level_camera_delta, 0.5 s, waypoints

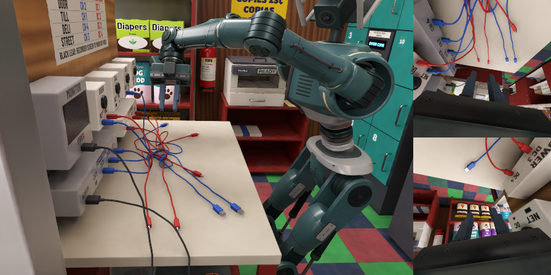R -186 256 1204, -32 82 48, -83 0 -56, 40. L -97 234 779, -2 79 -61, 100 0 -4, 26. Base. Camera 456, 1 38 92, 100 -4 0

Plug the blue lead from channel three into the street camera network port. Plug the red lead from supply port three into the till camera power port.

R530600500500552500501 L550590500504419500500 B500500500
